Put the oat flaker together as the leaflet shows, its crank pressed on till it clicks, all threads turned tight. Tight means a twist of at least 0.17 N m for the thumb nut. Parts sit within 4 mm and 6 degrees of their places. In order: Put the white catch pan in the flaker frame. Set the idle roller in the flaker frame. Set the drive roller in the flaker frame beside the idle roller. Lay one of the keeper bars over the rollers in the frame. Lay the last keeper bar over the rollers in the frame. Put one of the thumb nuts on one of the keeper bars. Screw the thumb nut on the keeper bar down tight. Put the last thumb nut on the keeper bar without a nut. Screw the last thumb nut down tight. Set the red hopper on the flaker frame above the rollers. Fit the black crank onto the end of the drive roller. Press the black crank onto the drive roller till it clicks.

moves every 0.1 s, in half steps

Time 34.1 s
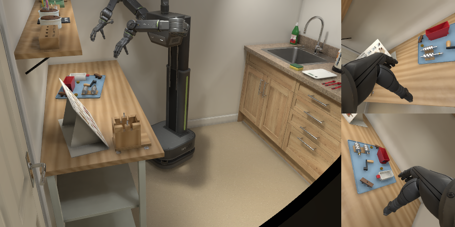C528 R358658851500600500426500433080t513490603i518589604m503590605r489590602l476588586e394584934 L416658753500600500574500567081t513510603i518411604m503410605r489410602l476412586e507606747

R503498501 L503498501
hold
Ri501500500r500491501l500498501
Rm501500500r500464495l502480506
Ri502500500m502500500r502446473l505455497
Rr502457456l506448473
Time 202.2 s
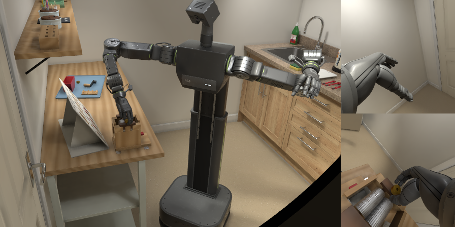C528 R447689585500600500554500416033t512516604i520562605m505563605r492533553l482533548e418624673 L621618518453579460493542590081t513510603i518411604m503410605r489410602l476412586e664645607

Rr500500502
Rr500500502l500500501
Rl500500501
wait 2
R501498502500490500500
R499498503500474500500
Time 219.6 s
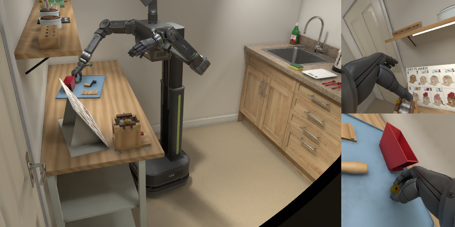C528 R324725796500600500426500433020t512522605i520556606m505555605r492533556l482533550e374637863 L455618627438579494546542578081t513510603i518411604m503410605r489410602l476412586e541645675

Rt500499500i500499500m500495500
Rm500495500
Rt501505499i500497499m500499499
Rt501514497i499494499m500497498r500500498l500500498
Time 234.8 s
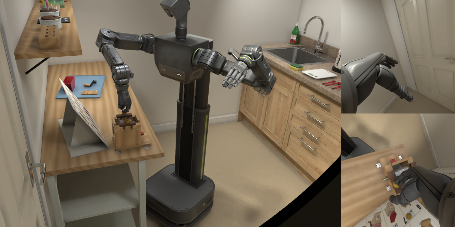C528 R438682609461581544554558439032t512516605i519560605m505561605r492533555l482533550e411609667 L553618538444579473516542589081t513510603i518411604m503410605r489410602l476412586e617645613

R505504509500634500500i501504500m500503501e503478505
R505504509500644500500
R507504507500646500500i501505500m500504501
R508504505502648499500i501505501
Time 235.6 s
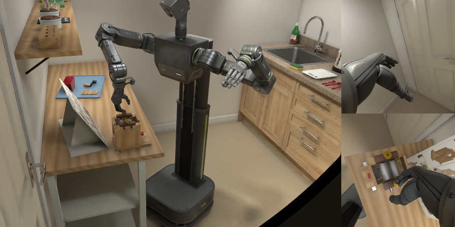C528 R443681609543581540441558445033t512516605i520561605m505562604r492533555l482533550e411602670 L553618538444579473516542589081t513510603i518411604m503410605r489410602l476412586e617645613

R505506497502648499500i501506501e520464497
R504506495501648497500
R502506496501648497500m501505502
R501506494499646498500i501507501e519480493
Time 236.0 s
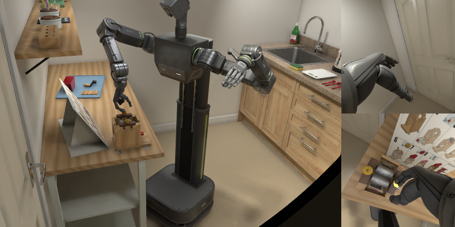C528 R444681606558581496419558504033t512516605i520561605m505562605r492533555l482533550e414596670 L553618538444579473516542589081t513510603i518411604m503410605r489410602l476412586e617645613

R501506497502626499500e509496492
R501504497501598497500
R502496499501542497500
R502488503499488498500
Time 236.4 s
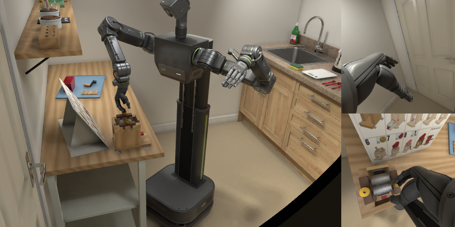C528 R443681604547581466434558547034t512516605i520563606m506563606r492533555l482533550e415595670 L553618538444579473516542589081t513510603i518411604m503410605r489410602l476412586e617645613

R503484505499430498500i500506500m500504501
R501484509499392498500m500502500
R500488512500368500500i499498500m499498499
R498494513500358500500i500495500m499496499e480532505
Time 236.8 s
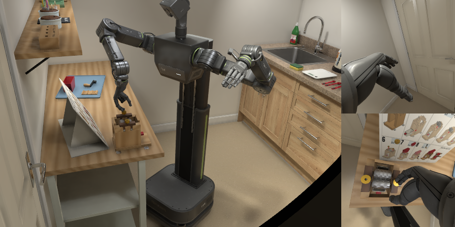C528 R444679606558581491420559513038t512516605i520568606m506566606r492533555l482533550e412598671 L553618538444579473516542589081t513510603i518411604m503410605r489410602l476412586e617645613

R498498513500354500500e486532499
R498500513500354500500e494524494
R496498509500354500500e494524494
R495500510500354500500e496524490
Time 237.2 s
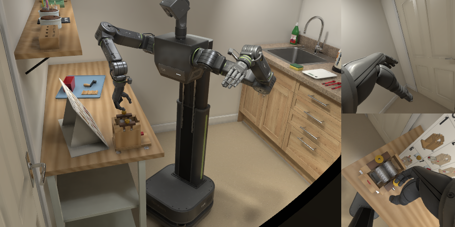C528 R444679608550581530430559458034t512516605i520563606m505563606r492533555l482533550e410602671 L553618538444579473516542589081t513510603i518411604m503410605r489410602l476412586e617645613

R492498510499354498500e497528488
R491500508500354500500e499528487
R490498506500354500500e499530487
R490500504500352500500e505518485
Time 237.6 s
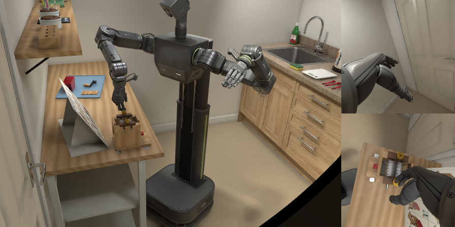C528 R441679610507581558489559420034t512516605i520563606m505563606r492533555l482533550e410607669 L553618538444579473516542589081t513510603i518411604m503410605r489410602l476412586e617645613

R489504502500352500500e507516484
R490510499500356500500e511506484
R493518500500376500500e511504484
R494520499500404500500e509506488
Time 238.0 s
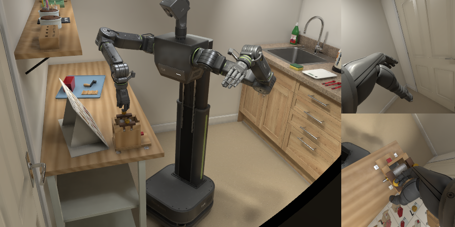C528 R438680609464581547549559435034t512516605i520563606m505563606r492533555l482533550e411608667 L553618538444579473516542589081t513510603i518411604m503410605r489410602l476412586e617645613

R498516501500460500500e505506492
R500510504500514500500e504500495
R501506506500570500500i500501500e503492501
R501506509500610500500i500503500m501502500
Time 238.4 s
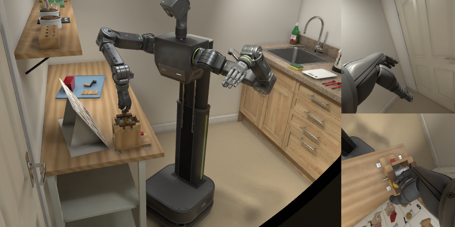C528 R438682609461581544553559439032t512516605i520560605m505561605r492533555l482533550e412608666 L553618538444579473516542589081t513510603i518411604m503410605r489410602l476412586e617645613

R504504510500634500500
R505504509500646500500i500504500m501503501
R506504506500648500500i500505501m500504502
R508504505500650500500i500505501e502478508
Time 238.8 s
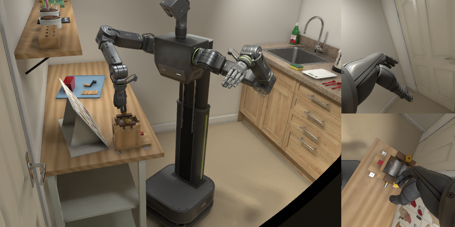C528 R440682610501581558499558419031t512516605i519560605m505561604r492533555l482533550e411605668 L553618538444579473516542589081t513510603i518411604m503410605r489410602l476412586e617645613

R508504502502650499500i500506501m500505502e507472507
R507504500502650499500
R506506499502650499500i501506501
R506506499500650500500i501506501m501505502
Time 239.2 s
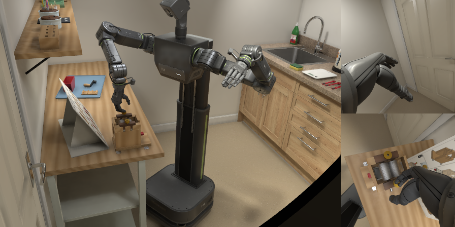C528 R443682609543581540441558444032t512516605i519561605m505561605r492533555l482533550e412601670 L553618538444579473516542589081t513510603i518411604m503410605r489410602l476412586e617645613

R505506497500650500500i501507501
R504506495499650498500i501507501m501506502e504488502
R502506496501650497500i502507501
R501506494501646497500i502508501
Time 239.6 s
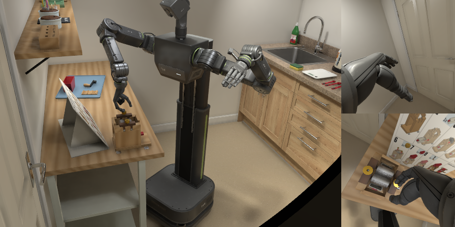C528 R444682606558581496419558504033t512516605i520561605m505562605r492533555l482533550e413597670 L553617538444579473516542589081t513510603i518411604m503410605r489410602l476412586e617645613

R500506496501626497500m500506502
R500508496502602499500i501508500
R499508498502566499500
hold
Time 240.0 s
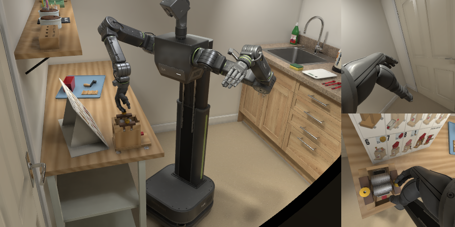C528 R443681604546581465435558549033t512516605i520562605m506562605r492533555l482533550e416595669 L553618538444579473516542589081t513510603i518411604m503410605r489410602l476412586e617645613

R501508502499516498500
hold
hold
hold
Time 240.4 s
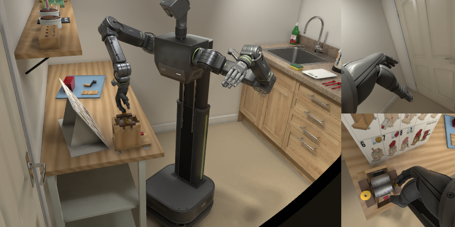C528 R443682604544581462438558553033t512516605i520562605m506562605r492533555l482533550e416594669 L553618538444579473516542589081t513510603i518411604m503410605r489410602l476412586e617645613

Ri501508501m500507501
R502502503499490498500
R502492503499468498500m499507501
R501486506499436498500
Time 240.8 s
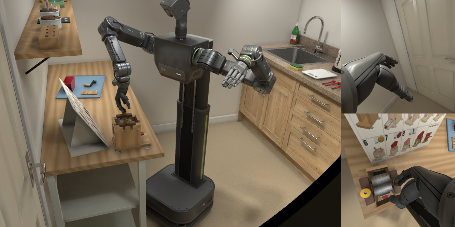C528 R444681604548581466434558547036t512516605i520565605m505565606r492533555l482533550e416595669 L553618538444579473516542589081t513510603i518411604m503410605r489410602l476412586e617645613

R501484509499402498500
R500486512500376500500i500503501m500500501
R501490513500362500500i499496500m501496500e478532506
R498494513500356500500i499493499m501495499e482532502
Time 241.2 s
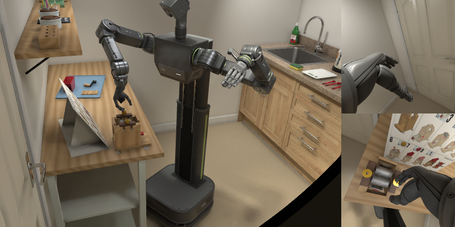C528 R444679607559581502419559497038t512516605i520567606m505566606r492533555l482533550e412599671 L553617538444579473516542589081t513510603i518411604m503410605r489410602l476412586e617645613

R498498513500354500500m500496499e486532497
R496500512500354500500e488534496
R495500510500354500500e492534491
R492500510500354500500e495532489
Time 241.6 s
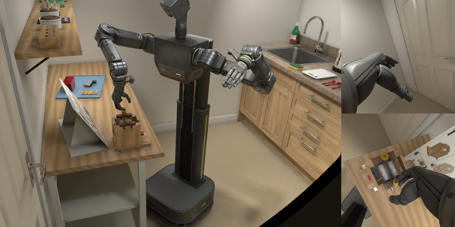C528 R443679609539581544446559440034t512516605i520563605m505563606r492533555l482533550e410604671 L553618538444579473516542589081t513510603i518411604m503410605r489410602l476412586e617645613

R491500508500352500500e497530488
R490498506499352498500e503518486
R490498504500352500500e509508485
R489502502500354500500e509508485
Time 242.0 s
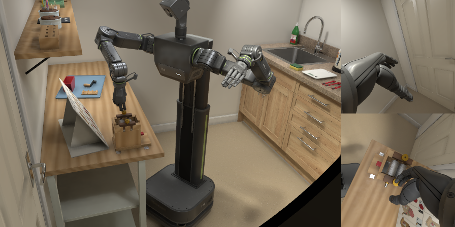C528 R440679610495581559506559419034t512516605i520563605m505563606r492533555l482533550e410607669 L553618538444579473516542589081t513510603i518411604m503410605r489410602l476412586e617645613

R491508501500354500500e507516484
R493514500500366500500e502524487
R493520500500386500500e498532489
R496518500e498530492
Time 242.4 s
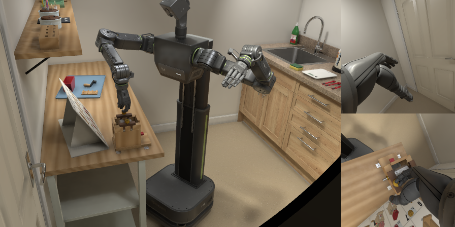C528 R438681609458581542557559442034t512516605i520563605m505563605r492533555l482533550e410610667 L553618538444579473516542589081t513510603i518411604m503410605r489410602l476412586e617645613

R499514503500486500500
R501508506500544500500
R502506508500594500500
R502504508500624500500m501503501e499488506
